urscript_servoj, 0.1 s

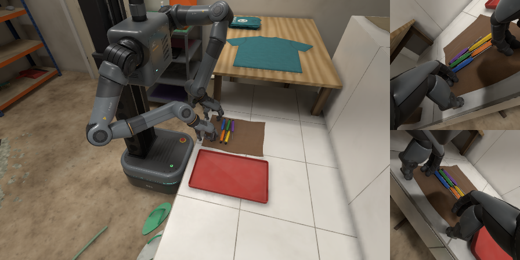R joints -18 41 -38 133 0 -60 32, 378 -145 16, 1 -1 -100, 94 34 0, 39, tips 17 19 123, 26 74 124, 6 74 124, -13 40 67. L joints 106 13 -122 110 -123 68 -38, 379 17 17, -1 9 -100, -98 -19 -1, 40, tips 16 -18 124, 26 -75 124, 6 -74 124, -13 -40 67. Torso joints 465. Base. Camera 539 -857 770, -21 69 -69, 96 27 -2
servoj([-0.3123, 0.7157, -0.6614, 2.3292, -0.0028, -1.0429, 0.5571]) # right
rq_move(151) # right
set_thumb([0.017, 0.019, 0.123]) # right
set_index([0.026, 0.074, 0.124]) # right
set_middle([0.006, 0.074, 0.124]) # right
set_ring([-0.013, 0.040, 0.067]) # right
servoj([1.8444, 0.2330, -2.1347, 1.9206, -2.1499, 1.1826, -0.6700]) # left
rq_move(150) # left
set_thumb([0.016, -0.018, 0.124]) # left
set_index([0.026, -0.075, 0.124]) # left
set_middle([0.006, -0.074, 0.124]) # left
set_ring([-0.013, -0.040, 0.067]) # left
set_torso([0.465])
set_base([0.000, 0.000, 0.0000])

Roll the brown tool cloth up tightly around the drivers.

servoj([-0.2911, 0.7072, -0.6645, 2.3132, 0.0102, -1.0543, 0.5547]) # right
rq_move(171) # right
set_thumb([0.017, 0.022, 0.123]) # right
set_index([0.026, 0.071, 0.124]) # right
set_middle([0.006, 0.070, 0.124]) # right
set_ring([-0.013, 0.041, 0.066]) # right
servoj([1.8428, 0.2391, -2.1412, 1.9094, -2.1475, 1.1697, -0.6852]) # left
rq_move(171) # left
set_thumb([0.017, -0.023, 0.124]) # left
set_index([0.026, -0.072, 0.124]) # left
set_middle([0.006, -0.070, 0.124]) # left
set_base([0.000, 0.000, 0.0003])
